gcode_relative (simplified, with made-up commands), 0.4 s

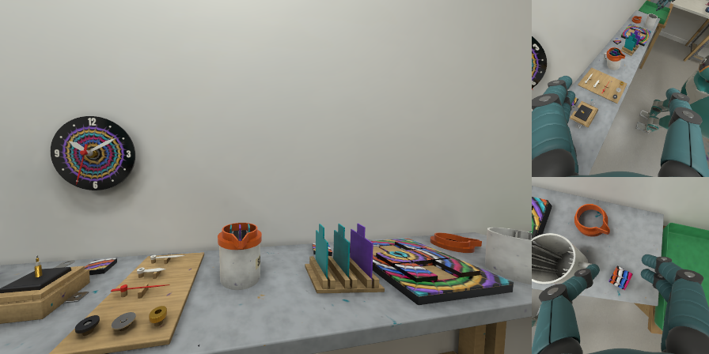R 485 -740 125, 61 1 -79, 19 -97 13, 59, tips 0 -39 145, 12 37 146, -12 37 147. L 423 315 349, 27 -77 -58, -92 -38 8, 126, tips 0 75 145, 12 -74 147, -12 -74 147. Base. Camera 198 -14 237, 99 -15 -5, -15 -99 0

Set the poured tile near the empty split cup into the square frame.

T1 G91 G1 X-1.7 Y-8.9 Z-63.4 A0.2 B-0.4 C-2.7 S59.5
